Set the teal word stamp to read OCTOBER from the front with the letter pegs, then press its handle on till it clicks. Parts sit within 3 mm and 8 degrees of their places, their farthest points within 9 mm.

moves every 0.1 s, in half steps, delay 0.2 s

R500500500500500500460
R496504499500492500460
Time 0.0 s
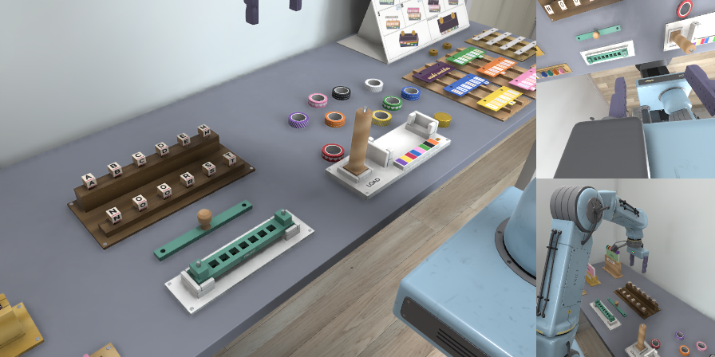C539 R496563413500600500574500567072e569494381

R487510496500480500460
R474522493500470500500
R463532489500464500500
R457540486500462500500
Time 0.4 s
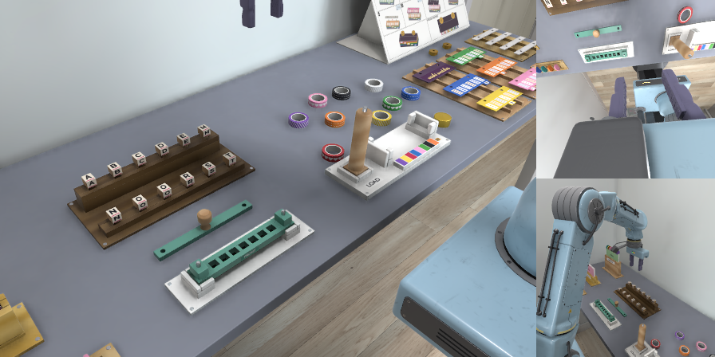C539 R493565412500600500564500577031e567495382

R455544486500462500500
R455546486500462500500
R455546486500462500500
R457550486500462500500
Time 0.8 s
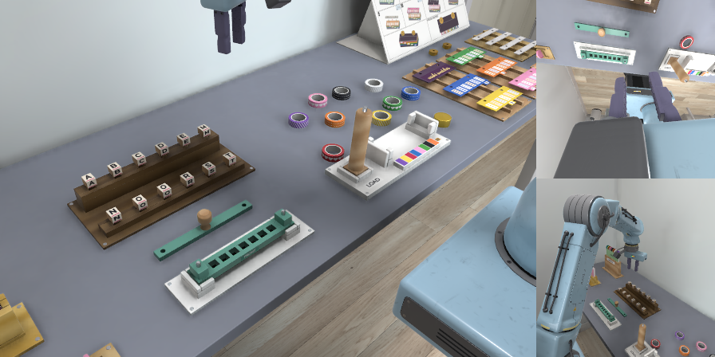C539 R484574409500600500539500592030e558500384

R457552488500462502500
R457554488500462502500
R457554486500462500500
R455556486500462500500
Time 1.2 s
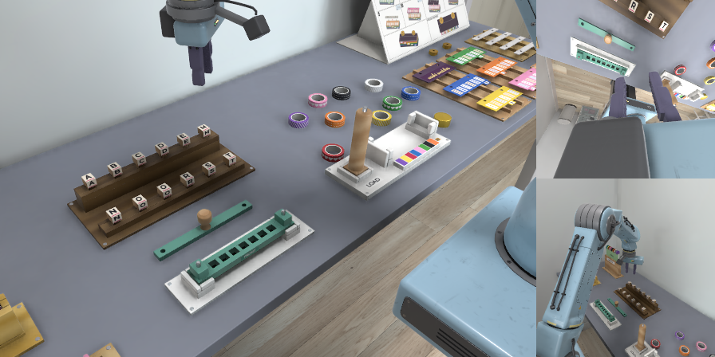C539 R475584406500600500515500599030e551505386

R455558486500462500500
R457560486500462500500
R457562486500462502500
R457564486500462502500
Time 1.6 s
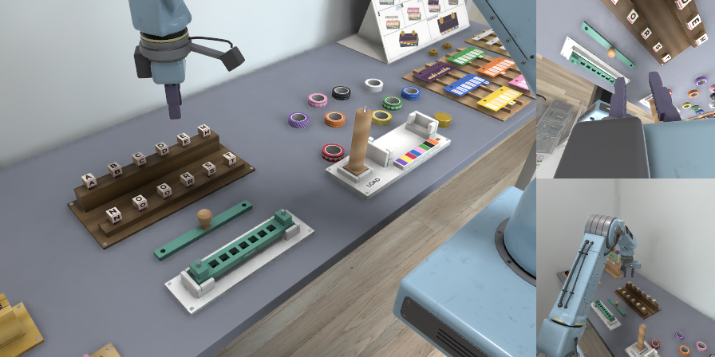C539 R464599402501600500481500598030e538516390

R457564488500462500500
R459566487500462500500
R461568489500462500500
R470568489500464500500
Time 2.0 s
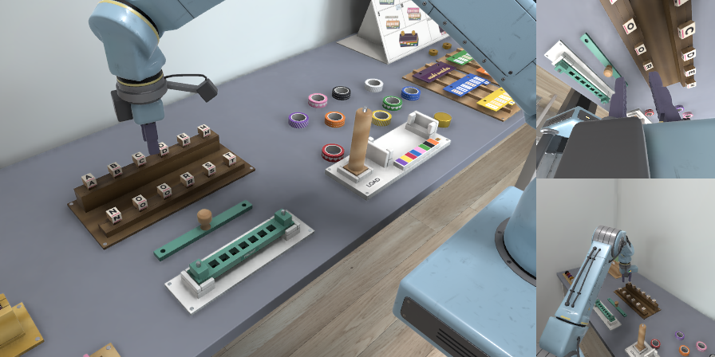C539 R455613399500600500453500589030e528527392

R478568492500468500500
R489552496500478502500
R496532501
R500514502
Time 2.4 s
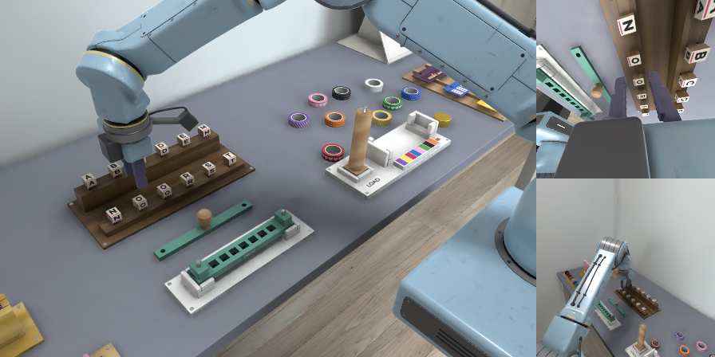C539 R450627397500600500434500575030e522538393

R500506500
hold
hold
hold
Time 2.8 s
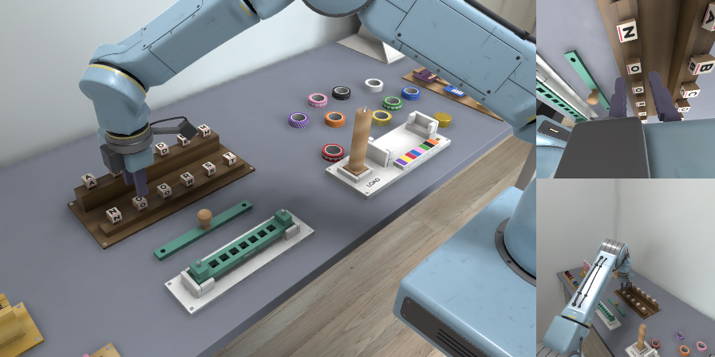C539 R449629398500600500434500575030e521539394

R500520500
R500540500
R498542500
R498526502
R498516502
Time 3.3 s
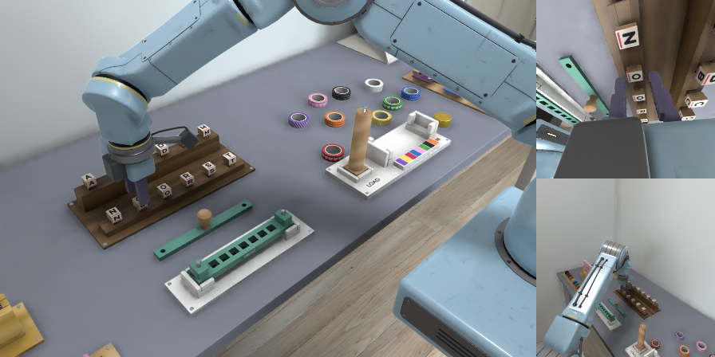C539 R449635398500600500434500575030e519542394

R498508502500500500471
hold
R500498502
hold
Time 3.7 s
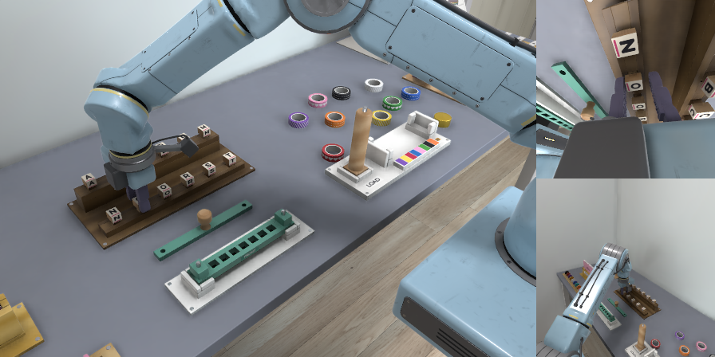C539 R449638398500600500434500575027e519544394

R500498500
hold
hold
hold
hold
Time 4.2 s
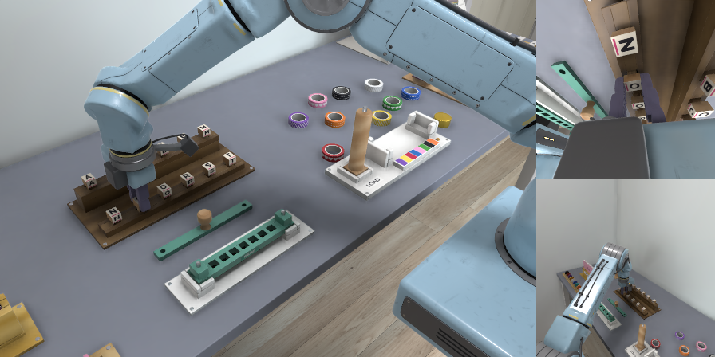C539 R449637398500600500434500575019e519544394

R500480500
R504462497
R519450482
R536452463
R556462443
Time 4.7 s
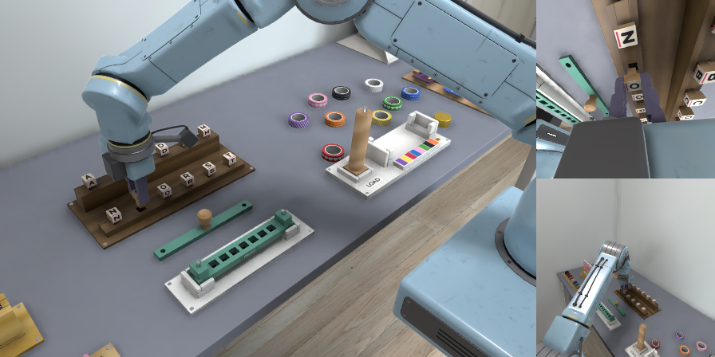C539 R450632398500600500434500575019e520541394

R571476432
R576488427
R577496424
R577504424
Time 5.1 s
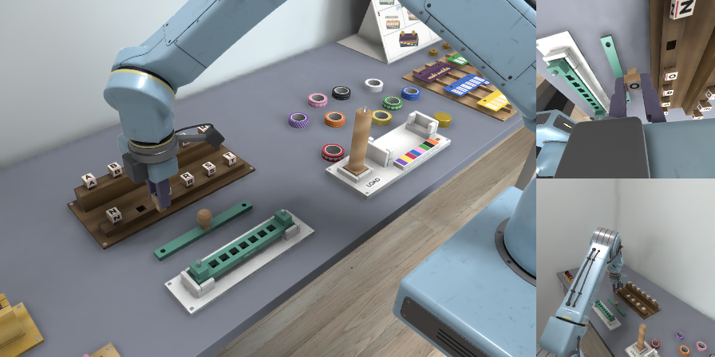C539 R465624383500600500434499575019e530524387

R572506429
R556508443
R538510462
R521516480
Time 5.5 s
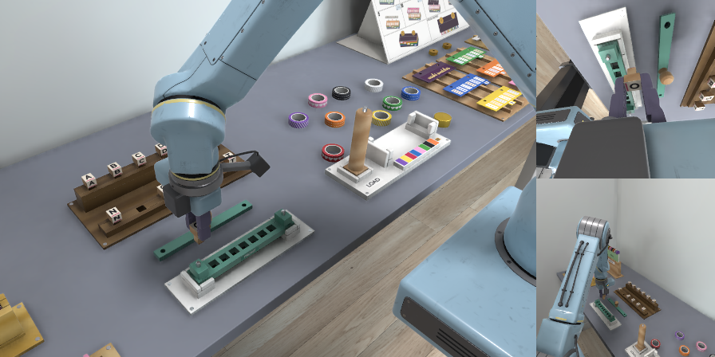C539 R481625368500600501434499575019e536515378

R507518493
R500512500
hold
hold
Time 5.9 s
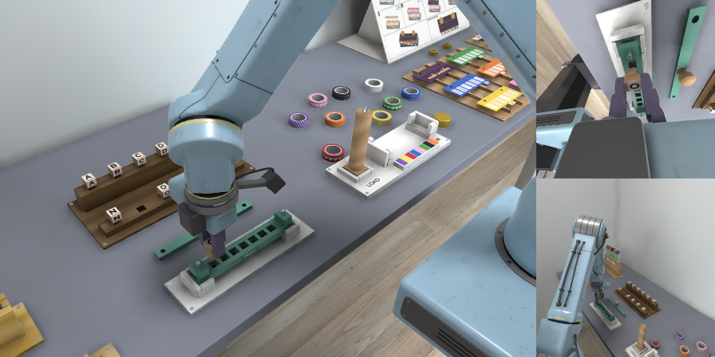C539 R483629365500600500433500575019e535516377

hold
hold
R500504500
R500508500
R500510502
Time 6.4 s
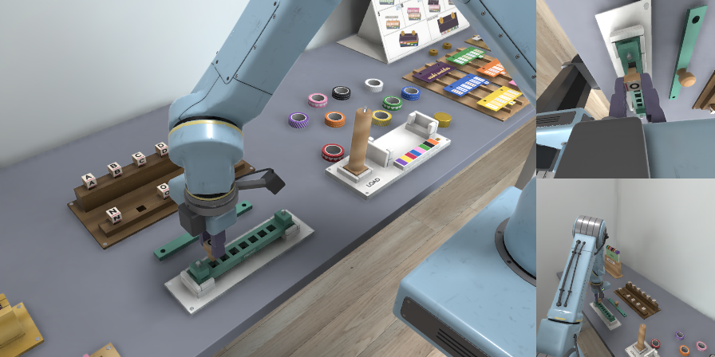C539 R483629365500600500434500575019e535516377

R500512502
R500512500
R500512500
R500510500
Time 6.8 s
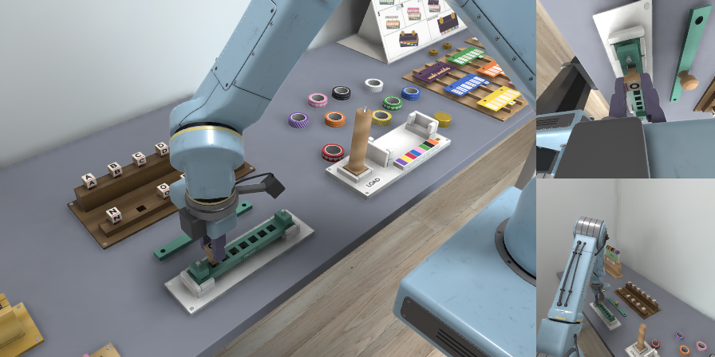C539 R483631365500600500434500575019e534517377

R500510500
R500512500
R500512500
R500512500
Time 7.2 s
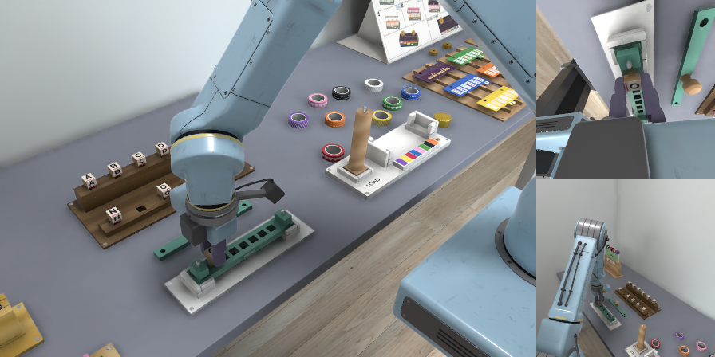C539 R483634365500600500434500575019e532519377

R500510500
R500508500
R500504500
hold
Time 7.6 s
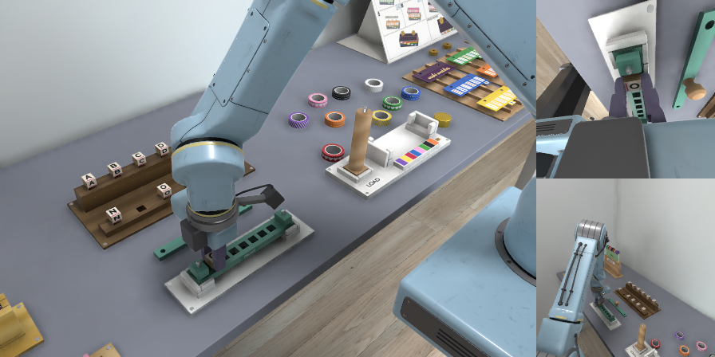C539 R483636365500600500434500575019e531520377

hold
R500500500500500500510
hold
hold
hold
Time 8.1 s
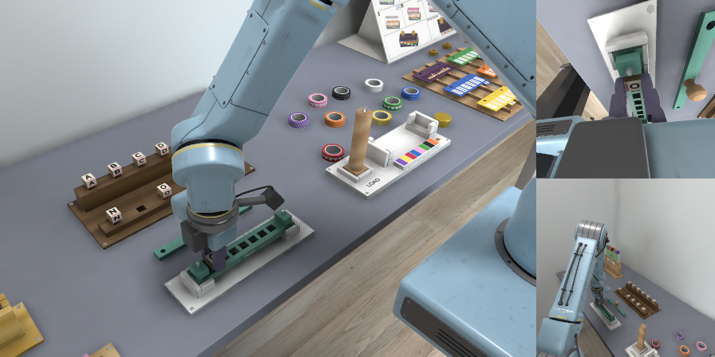C539 R483636365500600500434500575023e531520377

hold
hold
R500484500
R498466502
R489450518
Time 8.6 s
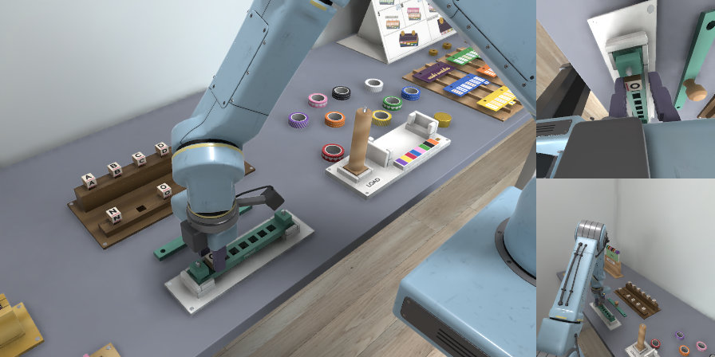C539 R483635365500600500434500575029e532519377

R473446540
R458458561
R449474575
R443488584
